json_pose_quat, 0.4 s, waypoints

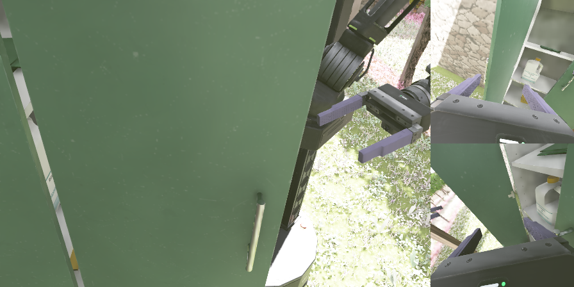R 429 -150 1156, 64 61 -46, 61 -77 -18, 110. L 414 367 1162, 85 -44 -29, -46 -89 1, 110. Camera 974 520 1502, -63 -51 -58, -66 75 6
{"right": {"position": [0.429, -0.150, 1.156], "rotation": [0.241, -0.822, -0.238, -0.459], "gripper": 0.110}, "left": {"position": [0.414, 0.367, 1.162], "rotation": [0.143, 0.783, -0.186, 0.576], "gripper": 0.110}}

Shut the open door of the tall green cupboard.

{"right": {"position": [0.358, -0.161, 1.149], "rotation": [0.248, -0.852, -0.312, -0.339]}, "left": {"position": [0.494, 0.420, 1.168], "rotation": [0.107, 0.856, -0.179, 0.472]}}
